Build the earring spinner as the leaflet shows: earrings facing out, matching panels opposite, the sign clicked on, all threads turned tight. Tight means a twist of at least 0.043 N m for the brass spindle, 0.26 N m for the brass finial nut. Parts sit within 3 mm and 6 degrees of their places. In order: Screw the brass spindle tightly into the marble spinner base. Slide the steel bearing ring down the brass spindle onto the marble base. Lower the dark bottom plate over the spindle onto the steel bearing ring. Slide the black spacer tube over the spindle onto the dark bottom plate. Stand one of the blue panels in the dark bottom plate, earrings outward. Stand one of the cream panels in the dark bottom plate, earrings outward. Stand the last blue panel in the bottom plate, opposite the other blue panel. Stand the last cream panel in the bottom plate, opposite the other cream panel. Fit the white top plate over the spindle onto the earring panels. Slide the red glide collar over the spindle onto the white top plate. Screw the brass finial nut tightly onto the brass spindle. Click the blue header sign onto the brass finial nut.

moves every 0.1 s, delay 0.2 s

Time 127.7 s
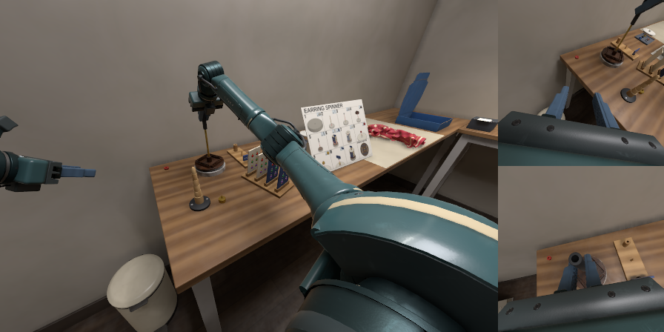C531 R453549422465575556586501551015e519545347 L389562344521556580597499475045e402568240 E455531

hold
hold
hold
R500504500e498505500
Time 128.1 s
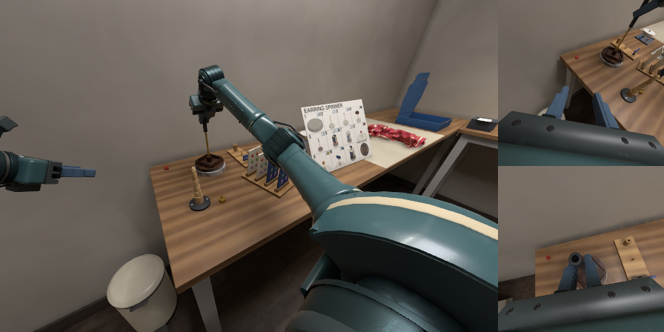C531 R453551422465575556586501551015e520546347 L389562344521556580597499475045e402568240 E455531

R500510500
R500519500
R500524500
R500529500
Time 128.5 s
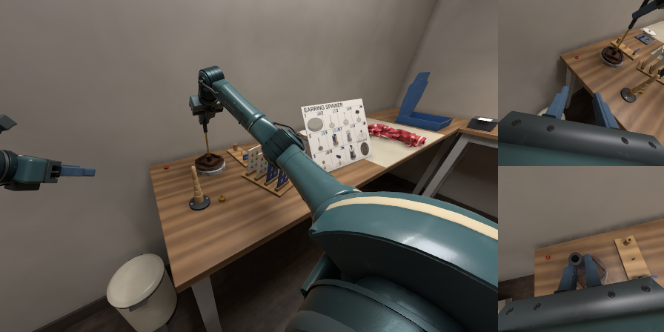C531 R453552422466575556586501551015e520548347 L389562344521556580597499475045e402568240 E455531

R500531500499499500500
R500532500
R500531500
R500528500
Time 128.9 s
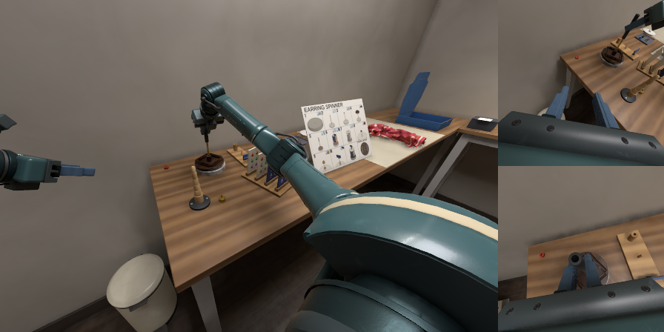C531 R453564422465576556586501552015e523555347 L389562344521556580597499475045e402568240 E455531

R500524500
R500518500
R500512500
R500507500
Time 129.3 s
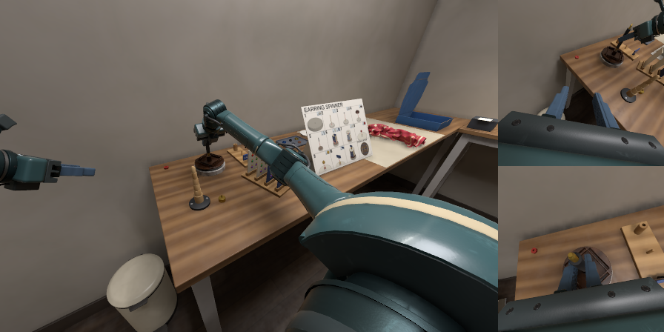C531 R453578422465576555586501552015e526562346 L389562344521556580597499475045e402568240 E455531

R500505500
hold
hold
R500505500499500500515
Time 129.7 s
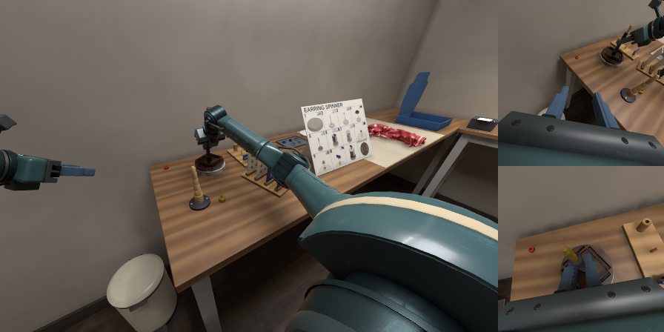C531 R453579423465575556586501552015e526562347 L389561345521556580597499475045e402568240 E455531

hold
hold
hold
R500499500
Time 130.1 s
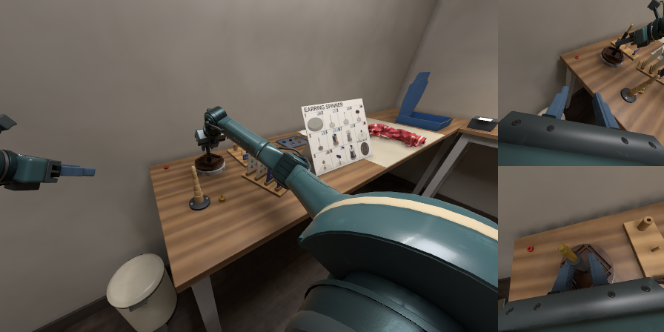C531 R453581422465576555586502552030e527563346 L389562344521556580597499475045e402568240 E455531

hold
hold
R501498498
R502495496
R505491493
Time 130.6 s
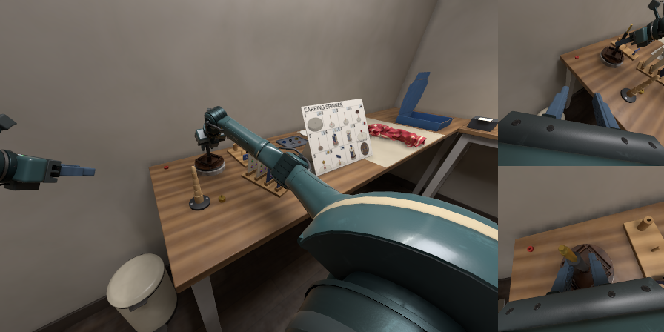C531 R453580422465576555585502552030e527563346 L389562344521556580597499475045e402568240 E455531

R508486490
R513483487501500500500
R518481484501499501540
R525481482501498501540
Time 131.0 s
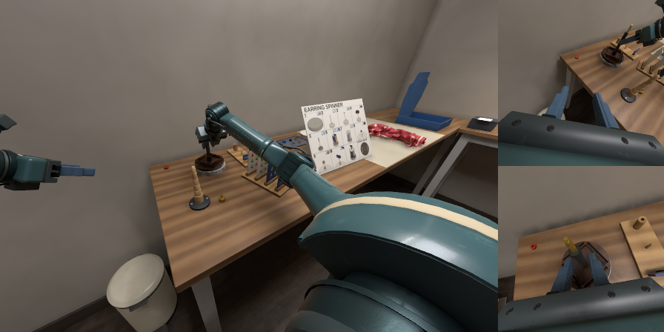C531 R456576419465575556585502552030e530562347 L389562344521556580597499475045e402568240 E455531

R531483481502497501540
R536486480502497502540
R540490479502496503536
R542494478503496503500
